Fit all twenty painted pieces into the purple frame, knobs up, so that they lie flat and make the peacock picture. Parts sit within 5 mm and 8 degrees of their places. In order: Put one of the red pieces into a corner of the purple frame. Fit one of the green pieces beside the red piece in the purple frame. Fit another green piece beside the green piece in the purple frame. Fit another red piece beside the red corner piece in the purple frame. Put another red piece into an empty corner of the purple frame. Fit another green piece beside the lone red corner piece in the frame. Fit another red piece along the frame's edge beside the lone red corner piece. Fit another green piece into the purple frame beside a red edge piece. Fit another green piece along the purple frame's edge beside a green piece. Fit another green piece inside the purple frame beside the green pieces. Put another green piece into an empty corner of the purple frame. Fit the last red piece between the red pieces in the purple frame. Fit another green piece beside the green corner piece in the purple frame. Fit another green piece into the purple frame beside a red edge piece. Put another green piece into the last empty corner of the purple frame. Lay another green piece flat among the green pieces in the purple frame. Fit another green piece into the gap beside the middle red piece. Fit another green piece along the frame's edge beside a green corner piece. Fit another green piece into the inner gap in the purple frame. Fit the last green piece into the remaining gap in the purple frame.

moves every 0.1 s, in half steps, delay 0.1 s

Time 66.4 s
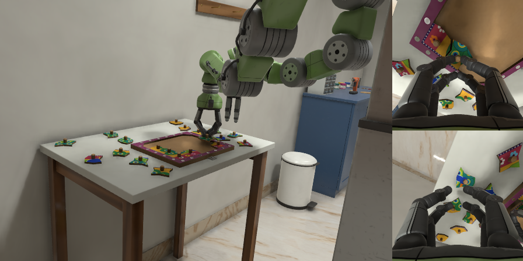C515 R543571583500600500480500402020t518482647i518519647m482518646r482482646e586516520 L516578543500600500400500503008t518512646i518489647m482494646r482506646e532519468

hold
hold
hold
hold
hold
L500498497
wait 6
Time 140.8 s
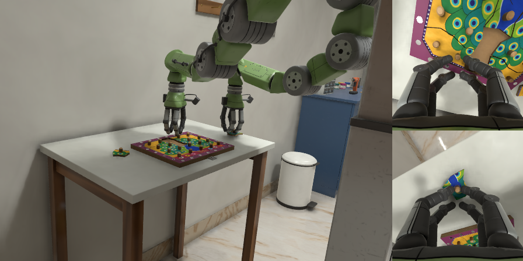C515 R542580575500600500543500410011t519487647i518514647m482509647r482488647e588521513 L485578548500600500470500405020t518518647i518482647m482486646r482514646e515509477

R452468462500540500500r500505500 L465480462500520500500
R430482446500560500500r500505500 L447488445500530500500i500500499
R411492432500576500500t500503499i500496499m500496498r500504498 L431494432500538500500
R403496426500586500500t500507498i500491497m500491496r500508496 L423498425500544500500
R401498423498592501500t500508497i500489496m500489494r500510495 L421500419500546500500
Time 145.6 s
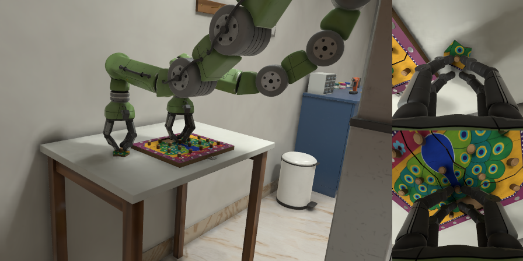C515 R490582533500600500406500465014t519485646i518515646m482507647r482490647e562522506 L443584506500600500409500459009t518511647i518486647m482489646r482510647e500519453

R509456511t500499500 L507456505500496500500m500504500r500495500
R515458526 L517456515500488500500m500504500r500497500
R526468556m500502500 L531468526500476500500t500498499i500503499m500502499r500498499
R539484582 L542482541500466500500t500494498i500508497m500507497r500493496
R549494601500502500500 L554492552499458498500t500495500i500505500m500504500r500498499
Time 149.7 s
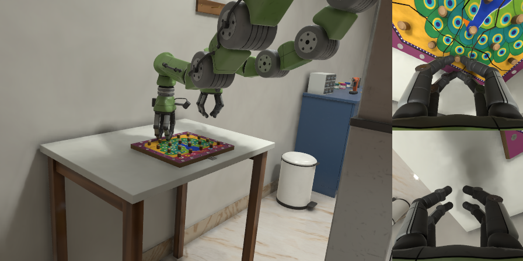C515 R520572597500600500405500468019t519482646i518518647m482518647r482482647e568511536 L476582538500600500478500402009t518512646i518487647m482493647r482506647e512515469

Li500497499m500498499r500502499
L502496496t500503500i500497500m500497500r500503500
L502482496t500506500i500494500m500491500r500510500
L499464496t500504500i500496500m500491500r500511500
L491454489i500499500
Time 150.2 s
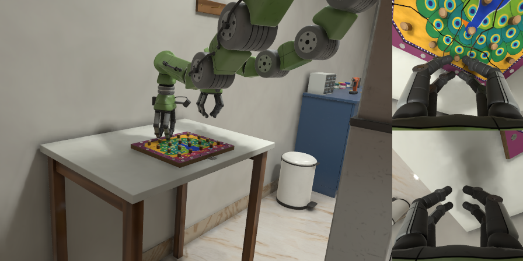C515 R520572597500600500405500468019t519482646i518518647m482518647r482482647e568511536 L476580538500600500478500402019t518517646i518482646m482487647r482511647e512515469

L480456478t500501500
L458470459t500506500i500495500m500493500r500508500
L437482443t500510500i500491500m500490500r500511500
L423492425t500509500
L413496416
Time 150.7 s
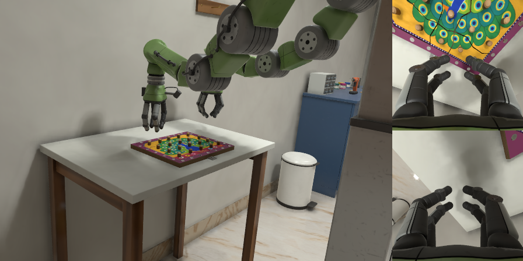C515 R520572597500600500405500468019t519482646i518518647m482518647r482482647e568511536 L466572528500600500478500402033t518524646i518476646m482476647r482524647e509516465

L409498414500498500500
L409500414
L409498414
L410498415498498501500
L418498422
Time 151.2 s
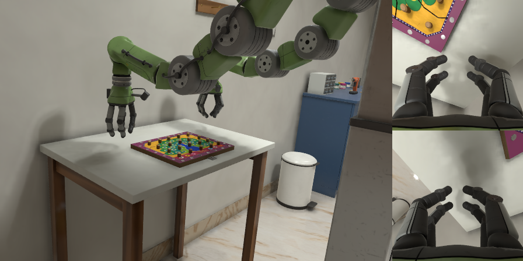C515 R520572597500600500405500468019t519482646i518518647m482518647r482482647e568511536 L441572506500600500479500402040t518528646i518472646m482472647r482528647e499518454

L431498432
L452498452
L472498471
L489498486
hold
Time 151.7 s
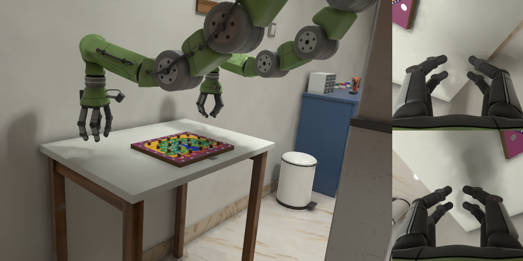C515 R519571597500600500405500468019t519482646i518518647m482518647r482482647e568511536 L427572493500600500480500402040t518528646i518472646m482472647r482528647e491515449

hold
hold
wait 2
L504498499
hold
hold
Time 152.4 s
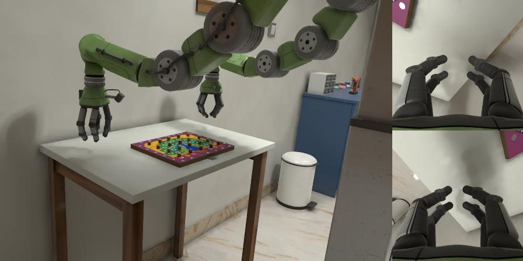C515 R520571597500600500405500468019t519482646i518518647m482518647r482482647e568511536 L427572492500600500480500402040t518528646i518472646m482472647r482528647e491515449

hold
hold
hold
hold
hold
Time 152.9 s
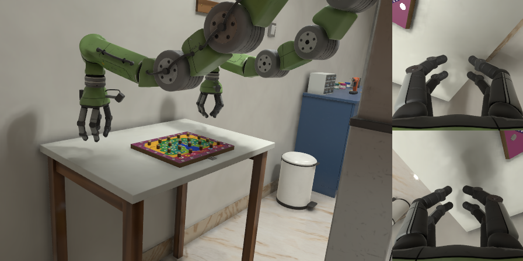C515 R520571597500600500405500468019t519482646i518518647m482518647r482482647e568511536 L427571493500600500480500402040t518528646i518472646m482472647r482528647e491515449

hold
hold
hold
hold
hold
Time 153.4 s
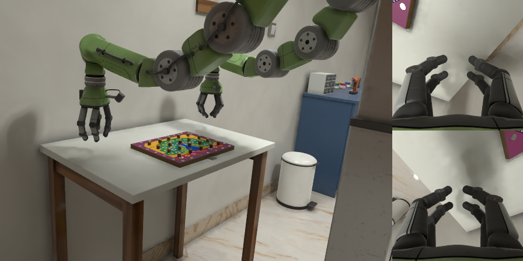C515 R520571597500600500405500468019t519482646i518518647m482518647r482482647e568511536 L427571493500600500480500402040t518528646i518472646m482472647r482528647e491515449

done
